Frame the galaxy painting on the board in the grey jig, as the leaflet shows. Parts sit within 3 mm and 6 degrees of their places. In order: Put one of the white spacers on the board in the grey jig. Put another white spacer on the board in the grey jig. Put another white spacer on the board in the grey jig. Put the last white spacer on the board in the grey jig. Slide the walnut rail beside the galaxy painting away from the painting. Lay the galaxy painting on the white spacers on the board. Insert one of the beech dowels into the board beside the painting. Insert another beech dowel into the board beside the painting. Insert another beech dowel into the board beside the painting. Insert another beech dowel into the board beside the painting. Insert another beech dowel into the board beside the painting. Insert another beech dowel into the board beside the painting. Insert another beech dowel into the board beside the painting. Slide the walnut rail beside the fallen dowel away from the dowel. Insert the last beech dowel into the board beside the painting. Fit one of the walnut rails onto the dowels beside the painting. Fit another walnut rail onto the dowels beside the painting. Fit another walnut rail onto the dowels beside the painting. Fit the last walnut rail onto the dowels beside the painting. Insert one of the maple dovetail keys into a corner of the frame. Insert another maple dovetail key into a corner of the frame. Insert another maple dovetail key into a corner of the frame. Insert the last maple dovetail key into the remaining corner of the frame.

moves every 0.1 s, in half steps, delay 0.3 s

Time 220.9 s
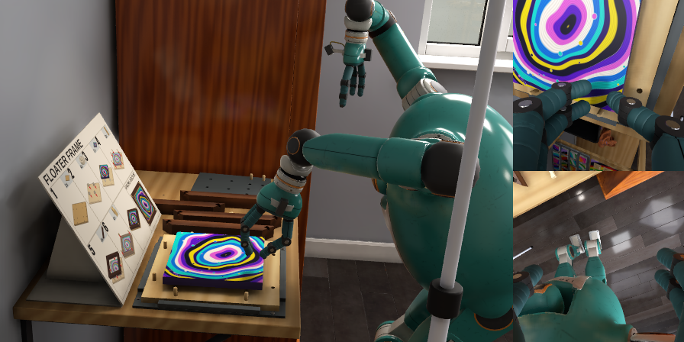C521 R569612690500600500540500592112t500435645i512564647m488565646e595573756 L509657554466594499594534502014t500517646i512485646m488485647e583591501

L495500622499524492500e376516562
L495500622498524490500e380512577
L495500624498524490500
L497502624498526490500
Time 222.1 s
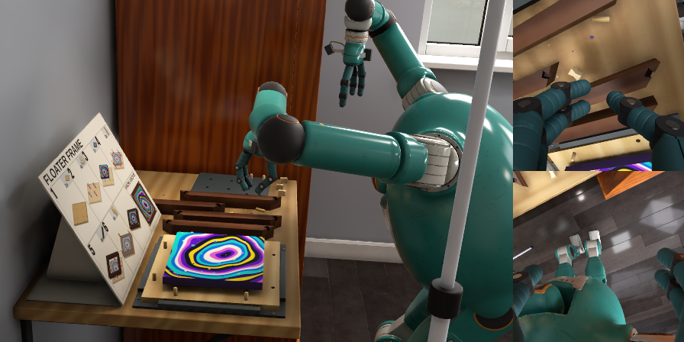C521 R569612690500600500540500592112t500435645i512564647m488565646e595572756 L505656634488599506586514451015t500517646i512484646m488485647e517599552

L497500624497522494500
L495502624497520494500
L495506622495518497500
L496518618495516497500
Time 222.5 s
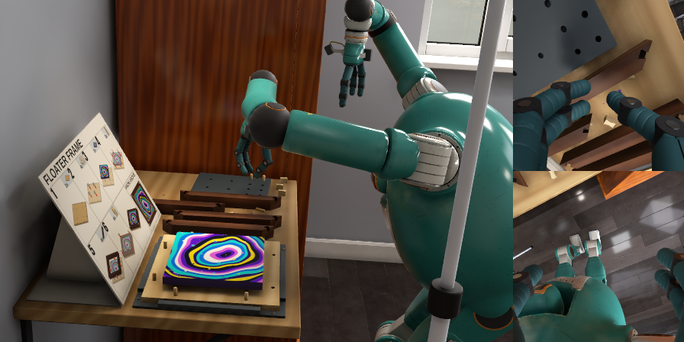C521 R569612690500600500540500592112t500435645i512564647m488565646e595572756 L504656660495600504577507436015t500517646i512484646m488485647e513601580

L495534610498514498500
L495544582500510500500
L497548545500506500500
L497540517500504500500
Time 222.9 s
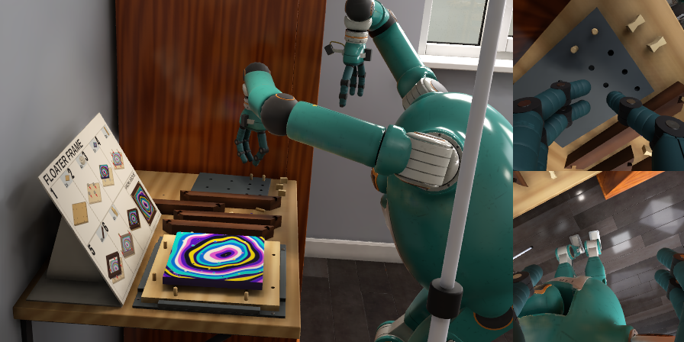C521 R569612690500600500540500592112t500435645i512564647m488565646e595572756 L503659686500600501568501427015t500517646i512484646m488485647e519604610

L497520505
hold
L500500500
hold
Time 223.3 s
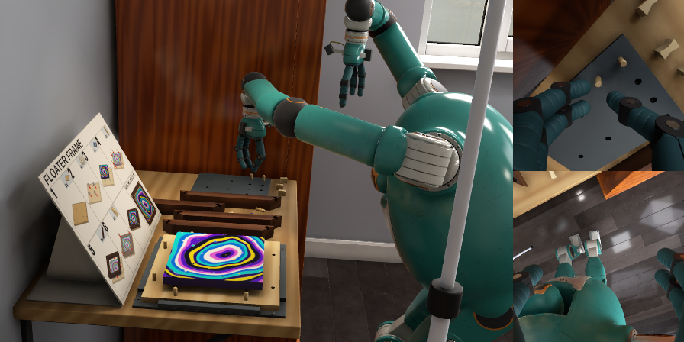C521 R569612690500600500540500592112t500435645i512564647m488565646e595572756 L503667695500600500564500424015t500517646i512484646m488485647e527610624

L500508500
L500520500
L500530500
L500530500
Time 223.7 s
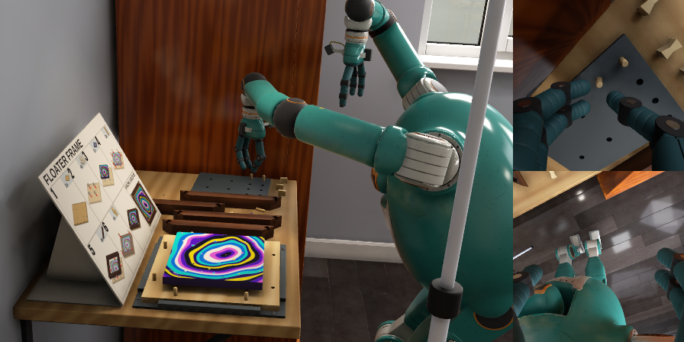C521 R569612690500600500540500592112t500435645i512564647m488565646e595572756 L502668695500600500564500423015t500517646i512484646m488485647e527610624

L500522500
hold
hold
L500500500
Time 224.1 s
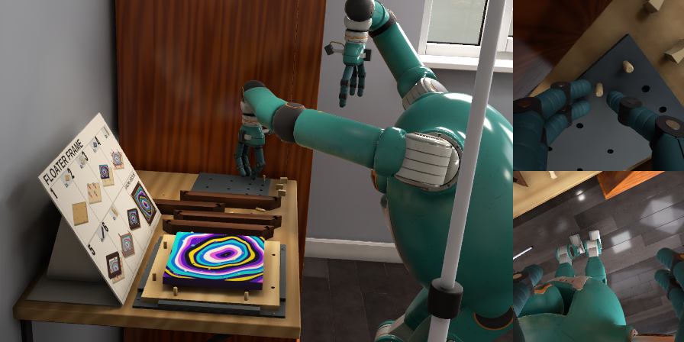C521 R569612690500600500540500592112t500435645i512564647m488565646e595572756 L502673695500600500564500423015t500517646i512484646m488485647e526613624

hold
Lt500494500i500505500m500505500
hold
Lt500494500m500505500
Lt500494500i500505500m500506500
Lt500494500i500505500m500505500
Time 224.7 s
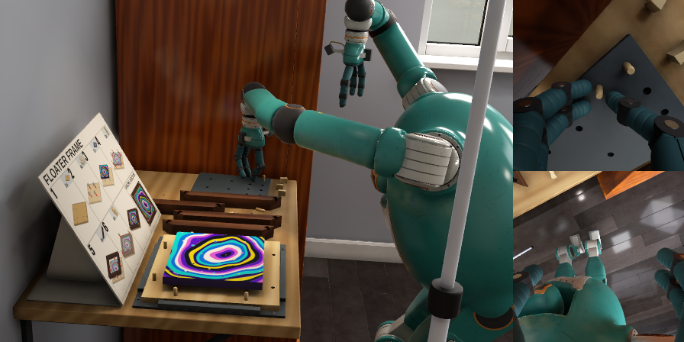C521 R569612690500600500540500592112t500435645i512564647m488565646e595572756 L502674695500600500564500423013t500516646i512485647m488485647e526614624

Li500505500m500506500
Lt500497498i500502499m500501499
Lt500495496i500505497m500502498
Lt500493495i500507496m500503497
